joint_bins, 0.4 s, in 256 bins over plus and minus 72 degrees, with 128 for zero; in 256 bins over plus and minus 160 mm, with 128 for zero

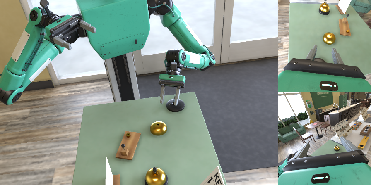R joints 62 53 -13 140 -113 76 38, 482 -222 454, 82 54 -18, 55 -84 -3, 110. L joints 22 28 -34 131 -150 77 17, 530 68 74, 61 -47 -63, -61 -80 0, 52. Torso joints 580. Camera 1374 -256 878, -76 18 -63, 32 94 -12

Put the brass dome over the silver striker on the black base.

128 128 128 128 128 128 128 255 141 113 118 106 124 125 124 179 128
